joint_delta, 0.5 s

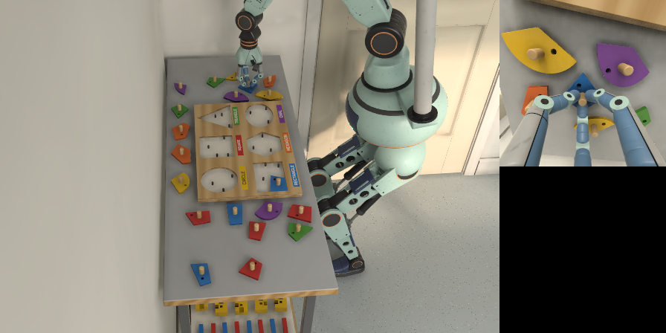R joints 22 27 117 9 26 -9, 373 -164 775, 0 0 -100, 94 -35 0, 10, tips 0 -13 147, 11 6 147, -11 6 147. Torso joints 198. Base. Camera 568 1567 1952, -9 -74 -67, -99 11 1

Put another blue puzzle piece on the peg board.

R501463501490536510490t500506497i492496496m507496496 B500500500
